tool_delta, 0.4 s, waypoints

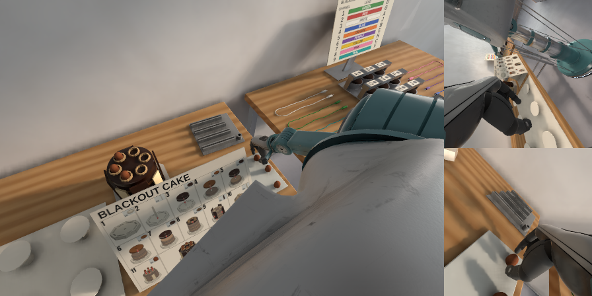R 144 730 528, 0 100 0, -49 0 87, 19, tips 15 23 124, 15 70 126, 6 43 74. L -539 486 -263, -29 87 40, -79 2 -61, 24, tips 15 -20 124, 15 -74 126, 7 -43 74. Base. Head -48 52. Camera 1609, 0 79 61, 100 0 0

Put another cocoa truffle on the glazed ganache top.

R500500500500500500491t501505500i500492499m500500500 L500500500500500500501t500500500m500500500 B500500500
